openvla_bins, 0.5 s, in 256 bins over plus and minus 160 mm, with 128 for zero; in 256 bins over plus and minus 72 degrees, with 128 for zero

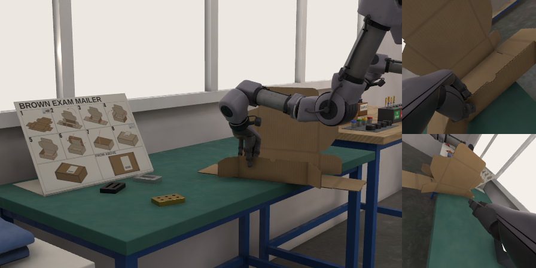R 557 -57 2016, -6 99 14, -96 -2 -26, 29, tips 55 104 74, 30 143 97, 5 154 102, -20 144 98, -44 122 85. L 163 94 1705, -1 99 13, -53 11 -84, 0, tips 15 -39 124, 21 -51 125, 5 -51 125, -11 -49 122, -28 -48 109. Base. Camera 1221, 0 -99 -16

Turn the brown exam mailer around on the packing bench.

128 128 128 128 128 128 78 128 128 128 128 128 128 128 128 128 128 128 128 128 128 128 133 137 73 127 86 121 0 128 128 128 128 128 128 128 128 128 128 128 128 129 128 128 128 128 128
